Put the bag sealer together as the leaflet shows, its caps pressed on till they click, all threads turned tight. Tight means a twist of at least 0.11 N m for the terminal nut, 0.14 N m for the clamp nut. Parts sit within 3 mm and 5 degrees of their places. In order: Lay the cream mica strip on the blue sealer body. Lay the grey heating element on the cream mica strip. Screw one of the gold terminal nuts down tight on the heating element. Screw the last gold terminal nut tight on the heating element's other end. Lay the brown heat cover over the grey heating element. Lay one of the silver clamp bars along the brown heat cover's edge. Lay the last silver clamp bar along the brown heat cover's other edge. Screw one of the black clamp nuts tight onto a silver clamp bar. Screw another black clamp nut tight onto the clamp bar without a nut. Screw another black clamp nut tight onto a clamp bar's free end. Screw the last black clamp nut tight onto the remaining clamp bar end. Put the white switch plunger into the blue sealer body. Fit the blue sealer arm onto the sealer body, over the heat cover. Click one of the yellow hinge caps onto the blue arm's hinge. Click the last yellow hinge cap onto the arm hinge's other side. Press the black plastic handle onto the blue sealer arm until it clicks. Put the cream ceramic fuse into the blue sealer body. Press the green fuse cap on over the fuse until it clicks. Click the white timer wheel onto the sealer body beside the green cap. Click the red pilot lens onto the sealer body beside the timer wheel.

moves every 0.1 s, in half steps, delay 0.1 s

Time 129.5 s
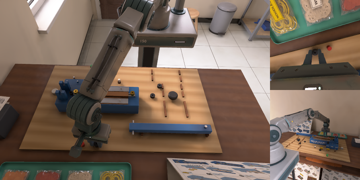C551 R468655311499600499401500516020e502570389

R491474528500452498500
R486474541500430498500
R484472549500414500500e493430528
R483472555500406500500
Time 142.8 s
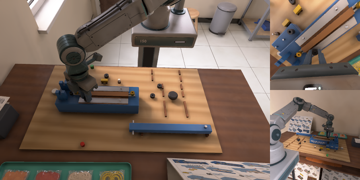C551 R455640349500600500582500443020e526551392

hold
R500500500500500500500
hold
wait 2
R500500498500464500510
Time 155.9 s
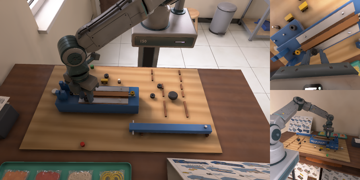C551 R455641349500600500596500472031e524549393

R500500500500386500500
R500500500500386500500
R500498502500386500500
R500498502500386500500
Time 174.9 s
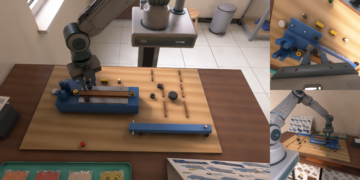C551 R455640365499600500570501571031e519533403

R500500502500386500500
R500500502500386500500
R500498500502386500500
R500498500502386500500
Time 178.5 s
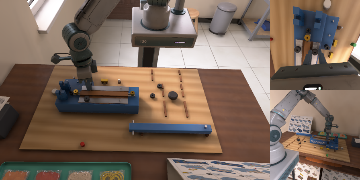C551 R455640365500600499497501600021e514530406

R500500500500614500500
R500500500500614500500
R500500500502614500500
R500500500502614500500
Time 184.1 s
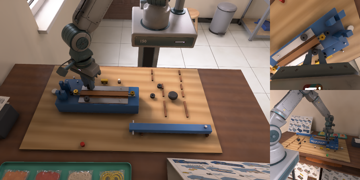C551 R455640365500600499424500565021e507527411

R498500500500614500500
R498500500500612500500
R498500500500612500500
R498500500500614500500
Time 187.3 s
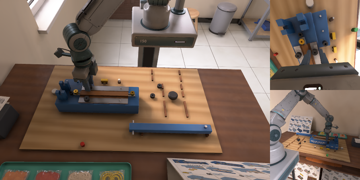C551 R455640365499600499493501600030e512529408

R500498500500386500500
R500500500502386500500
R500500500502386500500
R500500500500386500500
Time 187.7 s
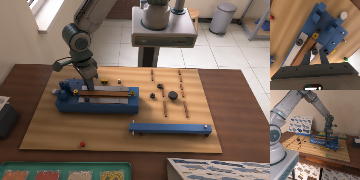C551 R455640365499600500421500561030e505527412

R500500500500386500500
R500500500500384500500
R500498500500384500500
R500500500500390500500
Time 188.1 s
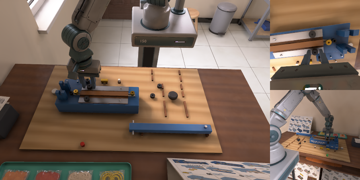C551 R455640365499600499402499482030e498525417

R500500500500408500500
R500500500500434500481
R500498500500486500500
R500500502500538500500
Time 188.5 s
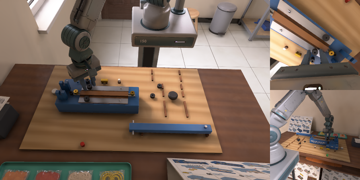C551 R455640365499600499428499431020e494524420

R500500500500580500500
R500500500500604500500e535506476
R500500500500614500500
R500500500500614500500
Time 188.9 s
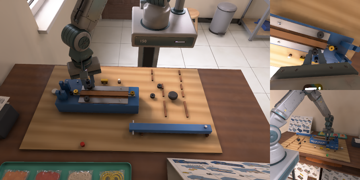C551 R455640365499600499401499484020e500525416

R500500500500614500500
R500500500500616500500
R500500500500616500500
R500500500500614500500
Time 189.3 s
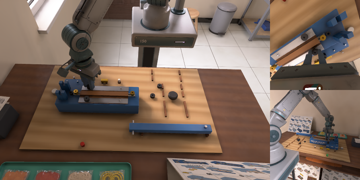C551 R455640365500600499422500563020e507527411

R500500500500614500500
R500500500500616500500e537518474
R500500502500616500500
R500500502500614500500
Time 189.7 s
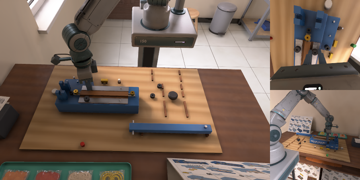C551 R455640365500600499495501600020e514531406

R500500502500614500500
R500500502500614500500
R500500502500616500500
R500500500502616500500e535530476
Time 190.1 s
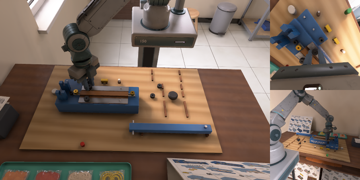C551 R455640365500600499570501571020e520535402

R500500502502614500500
R500500502502614500500
R500500502500616500500
R500500502500612500500e529534479
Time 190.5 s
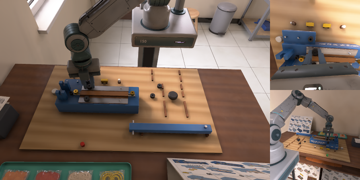C551 R455640365500600499600500495020e526541397

R500500502502600500500
R500500502502584500500
R500500500500550500500
hold
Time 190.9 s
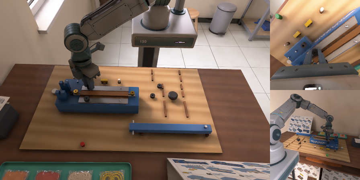C551 R455640365500600499575500434020e530546394

hold
hold
R500500502500468500510
R500500502500432500500
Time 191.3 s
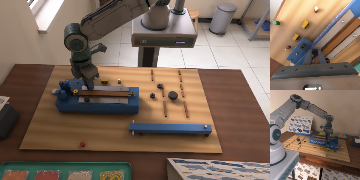C551 R455640365500600499575500433020e529546395

R500500502500406502500
R500500500500394502500
R500500500500386500500e479474515
R498498498500384500500
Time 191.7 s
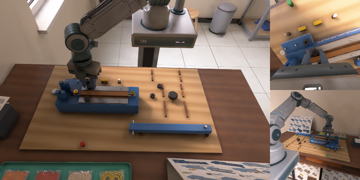C551 R455641365499600499600501497030e525540398

R500500498500386500500
R500500500500386500500
R500498502500384500500
R500498500500384500500
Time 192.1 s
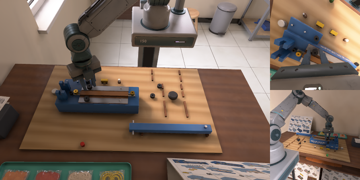C551 R455641365500600499569501572030e519534402

R500500500500386500500
R500500500500386500500
R500500500502386500500
R500500500500386500500e473486521
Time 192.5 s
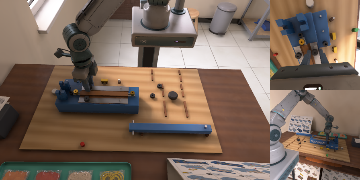C551 R455640365499600499493501600030e512530407

R500500500500384500500
R500500502500384500500
R500498500500386500500
R500498500500386500500
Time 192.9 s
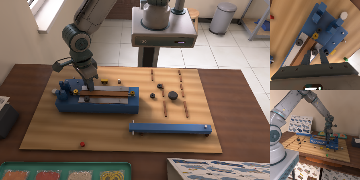C551 R455641365499600499421500561030e505527412

R500500500500386500500
R500500500500386500500
R500500500500386500500
R500500500500388500500
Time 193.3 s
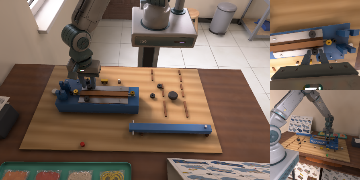C551 R455640365500600499402499483030e498525417

R500500500500406500500
R500500500500434500481
R500500500500486500500
R500500500500536500500e519500489
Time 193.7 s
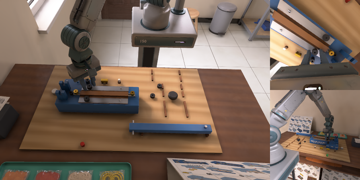C551 R455641365500600499428499431020e494525420

R500500500500578500500
R500500500500602500500
R500500500500612500500
R500500500500612500500
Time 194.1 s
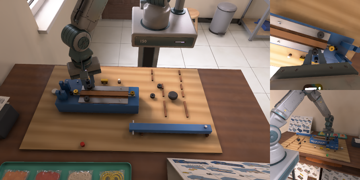C551 R455641365500600499401500483020e500525416

R500500500500612500500
R500500500500612500500
R498500500500612500500
R498500500500612500500
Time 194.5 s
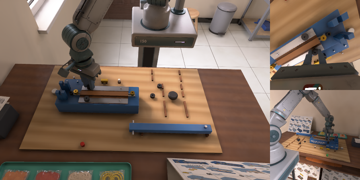C551 R455641365500600499420500560020e507527411

R498500500500612500500
R498500500500612500500
R498500500500612500500e537520474
R498500502500610500500
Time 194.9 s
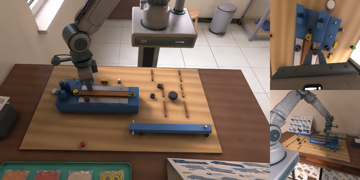C551 R455641365500600499489501599020e513531406

R498500502502598500500
R498500502502584500500
R500500502500566502500
R500500502500554502500
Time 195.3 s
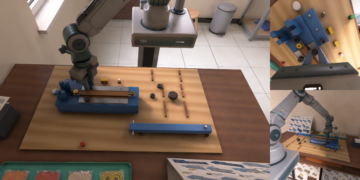C551 R455641365500600499554501584020e519534403

R500500502500548500500
R500500502500548500500
R498498502500548500500
R498498502500548500500
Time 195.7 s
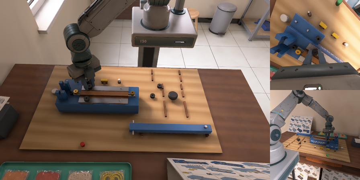C551 R455641365500600499580501560020e521536401

R498498502500546500500
R500498502502546500500
R500498502502548500500e517518487
R500498502500548500500
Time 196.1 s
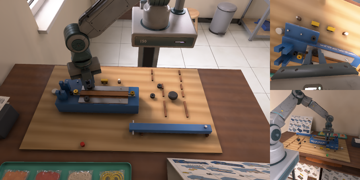C551 R455641365500600500596500530020e524539399

R500498502500548500500
R500498502500548500500
R500498502500548500500
R498498502500546500500
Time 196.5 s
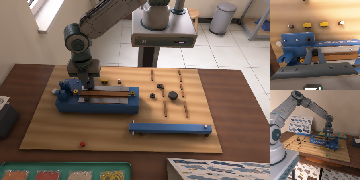C551 R455641365500600499600500495020e526541397

R500498502500534500500
R500498502500524500500
R500498502500518500500
R500498502500516500500
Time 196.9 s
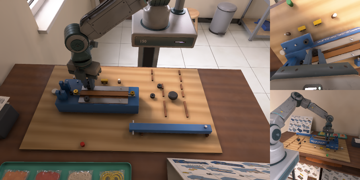C551 R455641365500600499596500473020e527543396

R500500500500496500500
hold
hold
hold
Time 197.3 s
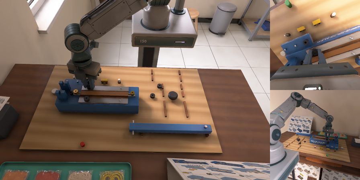C551 R455641365500600499596500473020e527543396

hold
R500500500500510500500
R500500500500518500510
R500500500500514500500
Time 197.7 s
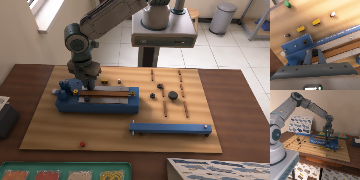C551 R455641365499600499594500467030e527543396

R500496500500506500500
R500478500
R502462500500498500500
R512462501500486500500
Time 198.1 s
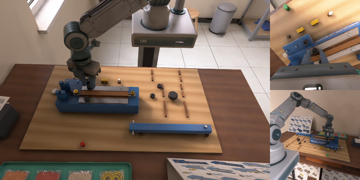C551 R455637365499600499594500465030e528541397

R522474501500468500506
R538488502500444500500
R552496502500424500500
R562498503500410500500e527462529
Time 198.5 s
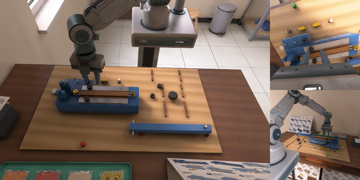C551 R462633365500600499600500502036e532534402

R566498503502404500500
R568498503502402500500
R568498503500402500500
R568498503500402498500
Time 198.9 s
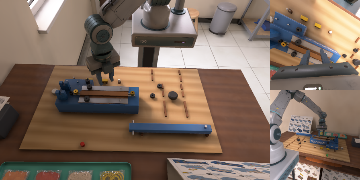C551 R476633366499600499575501566036e536526409

R568498503502402498500
R566498501500402500500
R566498501500402500500
R566500503500404500500
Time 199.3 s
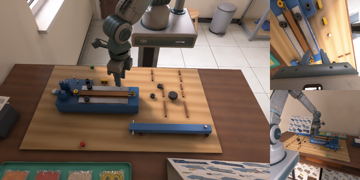C551 R491633367499600499513501599036e537518417

R568502503500404500500
R568506503500402500500
R566510503502402500500
R566518503502404500500
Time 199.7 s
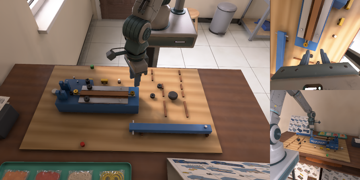C551 R505634367499600499444500583036e537514423

R564524503500406498500e504498504
R560534503500412498500e502504494
R554544503500422500500
R544552502500436500500
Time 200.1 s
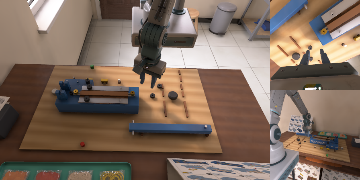C551 R517641368499600499406500533036e537515422

R534554502500450500500
R518554501500472500500
R508550500500490500500
R500532500
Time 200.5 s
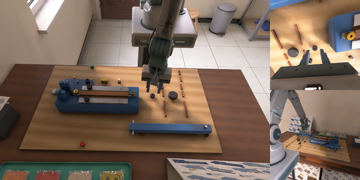C551 R522652368499600500401499510036e536520415

hold
hold
hold
R500508500
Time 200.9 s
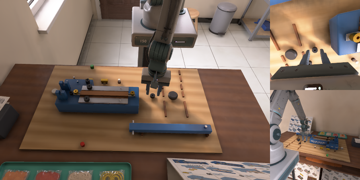C551 R522654368499600499401499510036e536521414

R500516498
R500518498
R500514498
hold
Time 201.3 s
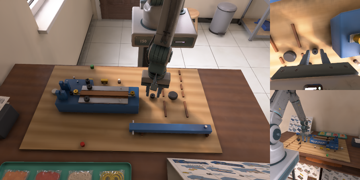C551 R522657368499600499401499510036e536523412

hold
hold
R500500502500500500475
hold
R500500500
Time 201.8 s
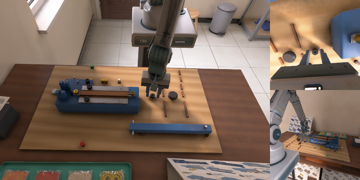C551 R522657368499600499401499510036e536523412

hold
hold
hold
hold
hold
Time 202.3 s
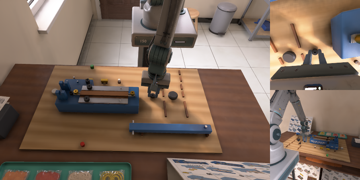C551 R522657368499600499401500510021e536523412

R500490500
R498474500500496500500
R492458500500484500500
R482452499500464500500
R474448499500444500500
